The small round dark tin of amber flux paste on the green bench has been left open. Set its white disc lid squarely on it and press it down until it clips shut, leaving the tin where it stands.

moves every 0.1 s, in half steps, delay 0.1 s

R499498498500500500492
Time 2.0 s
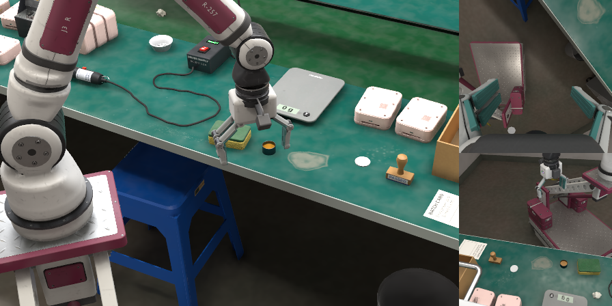C539 R500730539500600500597500524120e442605524

R506498504
R516500514500500500485
R535506530
R556512546500500500492
R571514559
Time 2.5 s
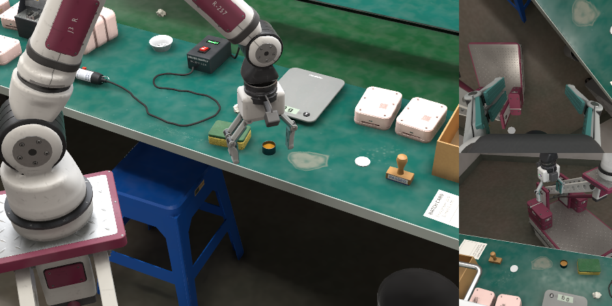C539 R508732545500600500597500524096e448608528

R575514563502500499493
R579514566
R577516567502500499493
R580516568
R579514566501500497493
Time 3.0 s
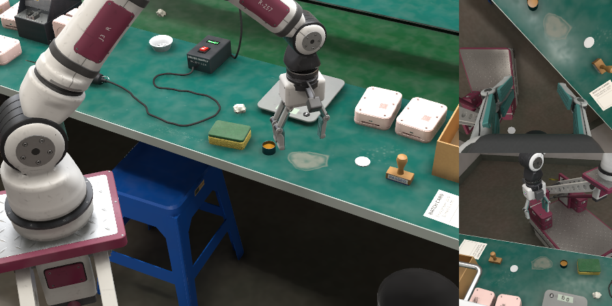C539 R527737561499600500597501524081e462619535

R579516566
R576516565502500499492
R578518564
R578520564501500497493
R575532562
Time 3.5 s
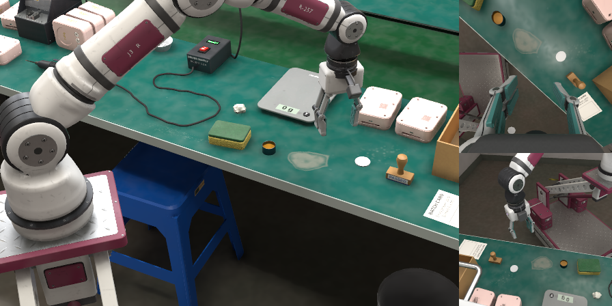C539 R552743581499600500597501524057e479644548

R569546555
R557564548502500499497
R542580535
R528584520
R515576508
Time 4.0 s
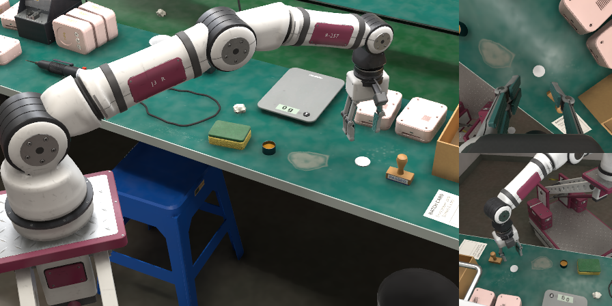C539 R565759592499600500597501525055e488673555

R508552503
R503532501
R500514500
R499506498
R499502498
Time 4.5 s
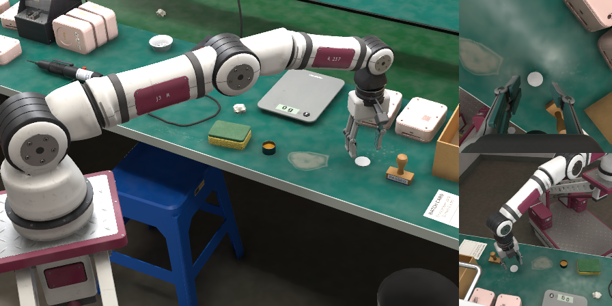C539 R567771593500600500597500525055e490688556

hold
hold
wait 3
R496492497
hold
hold
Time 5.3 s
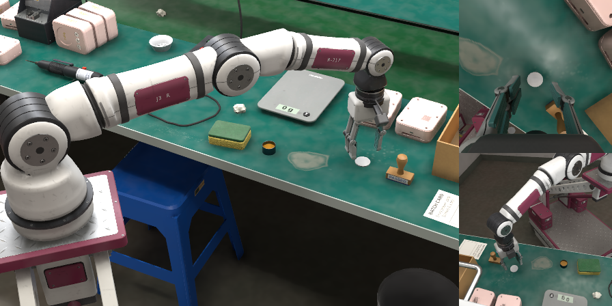C539 R566771593500600500597500525055e490686556

R499496498
hold
hold
R497500499
R497506499
R499508498
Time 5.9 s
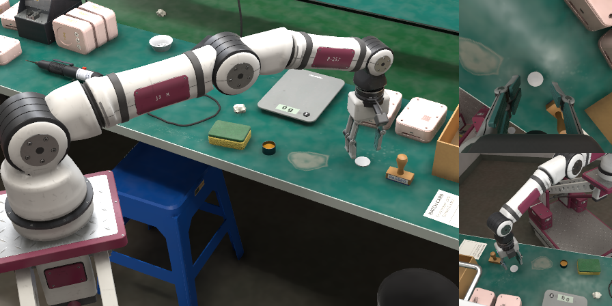C539 R566771593500600500597500525055e490687556

R499508498
R498506496
R496508497
R499508498
R499508498
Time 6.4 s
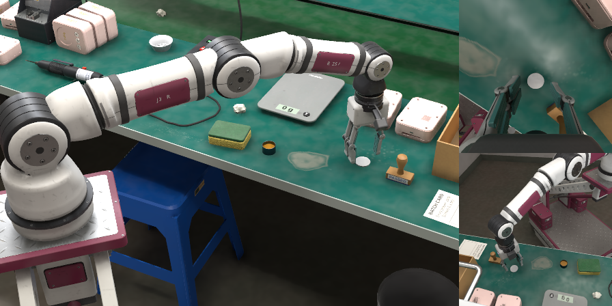C539 R566775592500600500597500525055e490689556

R499508498
R499506498
R497506499
R497506499
R499508498
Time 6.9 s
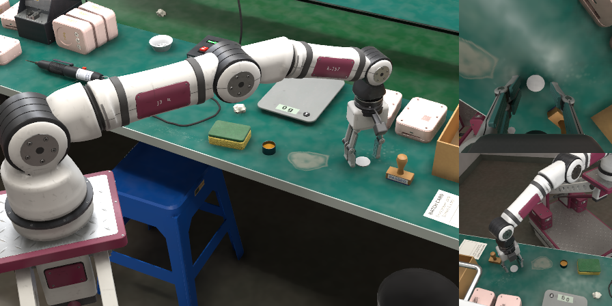C539 R566778592500600500597500525055e490692556

R499508498
R497508499
R499504498
R499496498
hold
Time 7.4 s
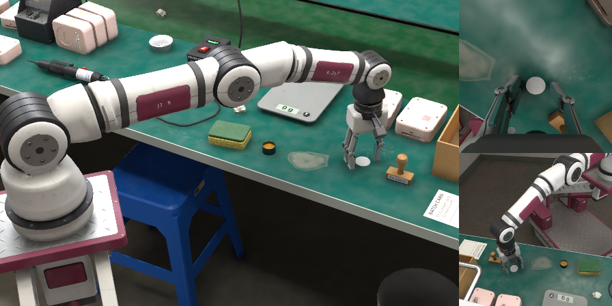C539 R566780592500600500597500525055e490694556

hold
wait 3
R499496498500500500460
R499496498500500500460
R497496499500500500460
R497498499500500500465
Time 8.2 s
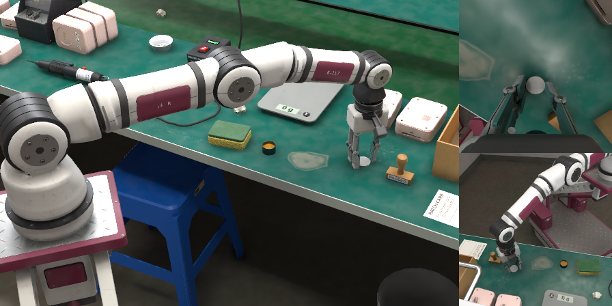C539 R567780592500600500597500525035e490695556

hold
hold
R497484499
R497466499
R492434502
R479420503
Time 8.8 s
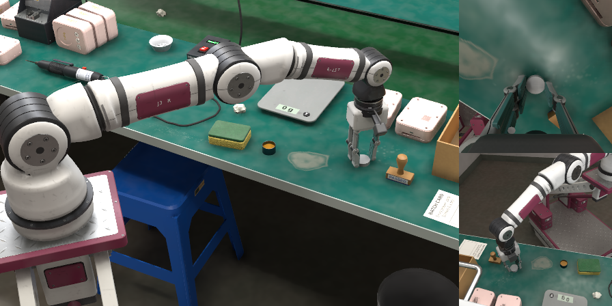C539 R566777592500600500597500525034e490691556

R453430509
R429460515
R412476521
R401488521
R393496523
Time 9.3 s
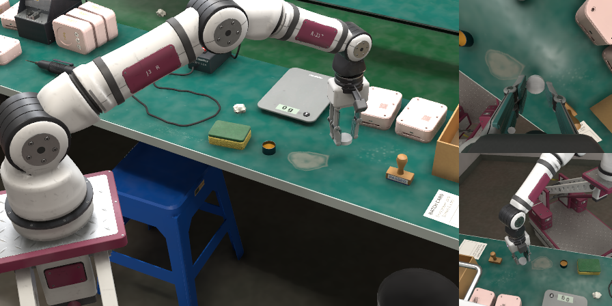C539 R553763596500600500597500524034e483662558

R392498521
R394496520
R395496522
R403498521
R419502517
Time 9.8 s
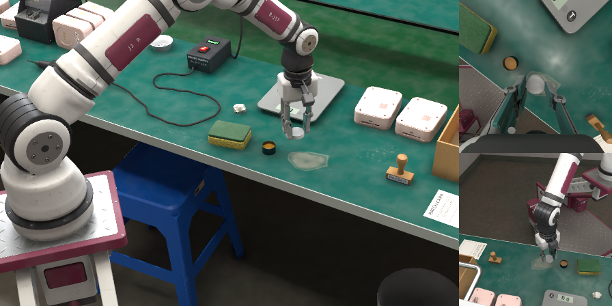C539 R522763604500600500597500524034e468641565

R444506512
R468508507
R483508502
R493504499
R497502499
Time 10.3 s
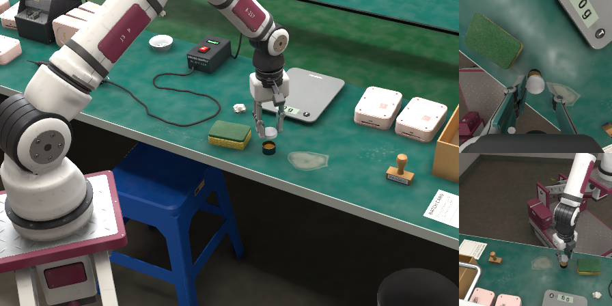C539 R511765606500600500597500524034e465640567

hold
hold
hold
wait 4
R499504498
R501512497
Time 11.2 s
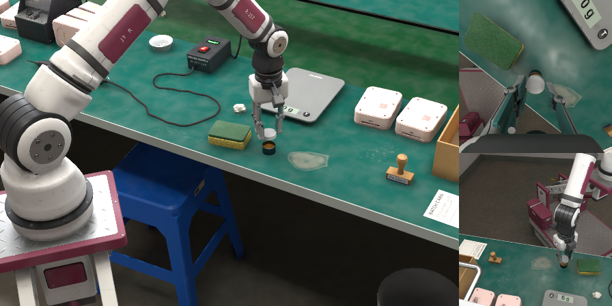C539 R511766606500600500597500524034e465640567

R500520496
R498524496
R499522498
R499518498
R499510498
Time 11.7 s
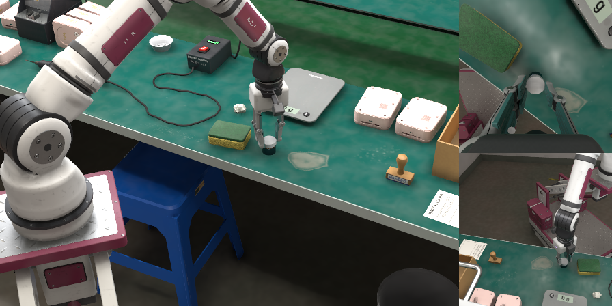C539 R511772606500600500597500524034e467645569

R499506498
R499502498
R499500498500500500514
hold
hold
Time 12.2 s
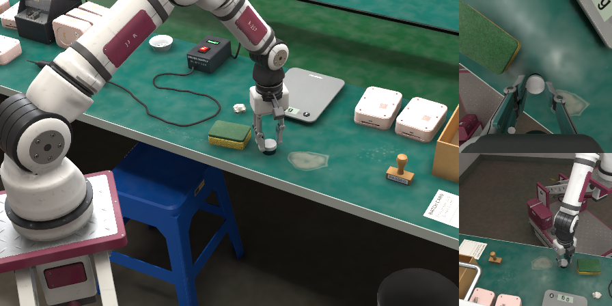C539 R511774606500600500597500524035e467645569

hold
hold
R499486498
R499478498
R499482498
R497492499
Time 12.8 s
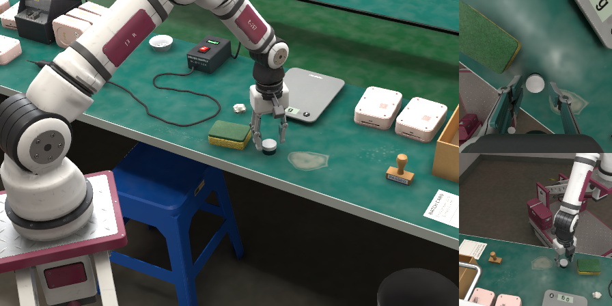C539 R511772606500600500597500524048e467644569

hold
hold
R499496498500500500460
R499496498500500500460
R499496498500500500460
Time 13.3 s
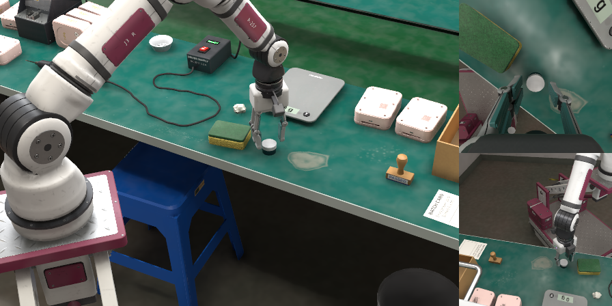C539 R511772606500600500597500524048e467644568

R499496498500500500467
hold
hold
R499498498
R499504498
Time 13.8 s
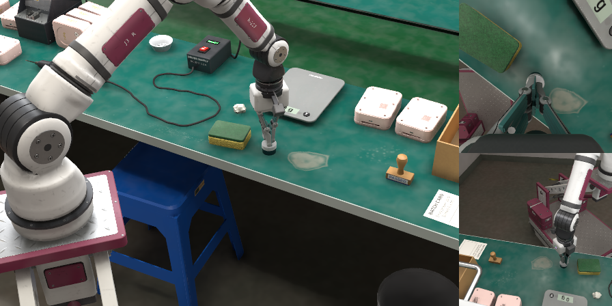C539 R511772606500600500597500524000e467644569

R497510499
R497512499
R499512498
R499514498
R499520498
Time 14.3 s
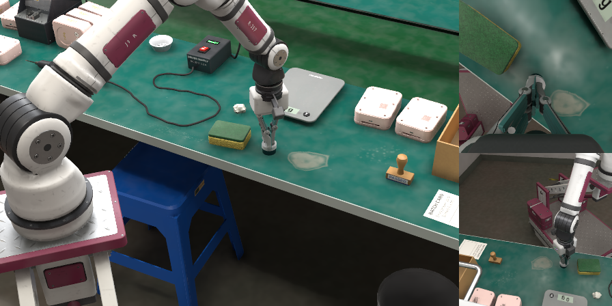C539 R511774606500600500597500524000e467645569

R498526496
R499528498
hold
hold
R499518498
R499508498
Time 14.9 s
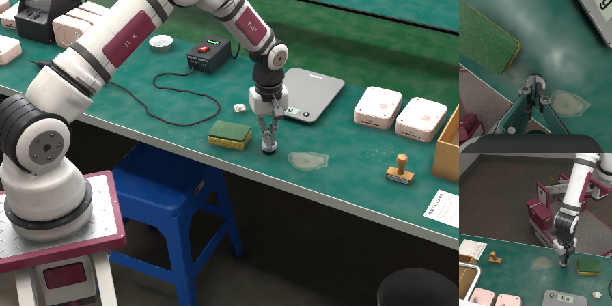C539 R511774606500600500597500524000e467646569

R499496498
R499480498
R499454498
R499432498500500500530
R499422498
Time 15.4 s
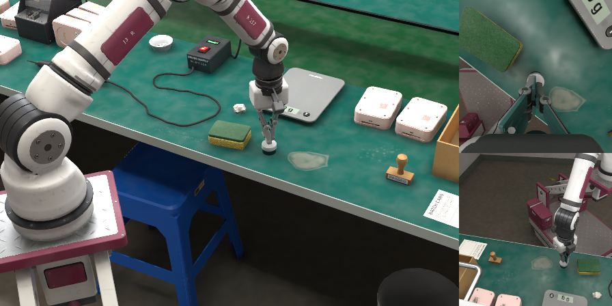C539 R511768606500600500597500524000e466643568

R499422498500500500540
R499432498500500500540
R499446498500500500525
R499462498
R499476498
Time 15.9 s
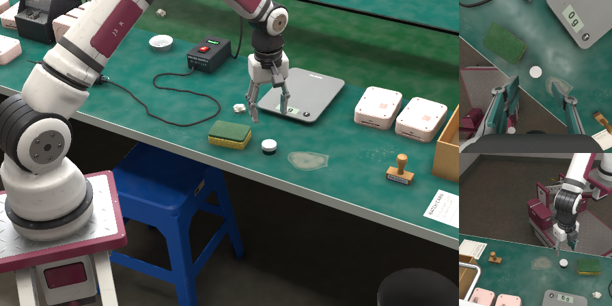C539 R511751606500600500597500524060e460631563

R499486498
hold
hold
hold
hold
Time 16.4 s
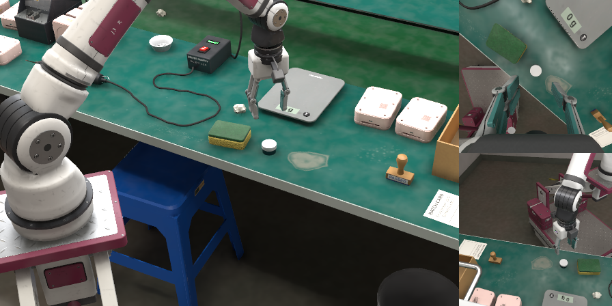C539 R511749606500600500597500524060e460631563

hold
hold
hold
hold
hold
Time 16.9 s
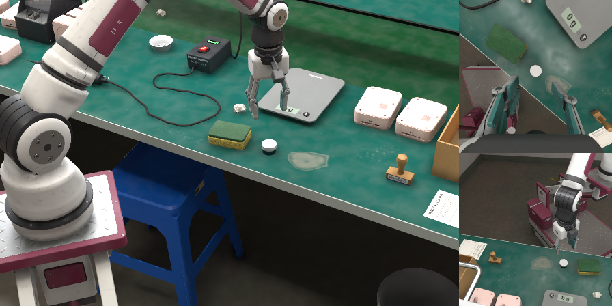C539 R511749606500600500597500524060e460631563

done
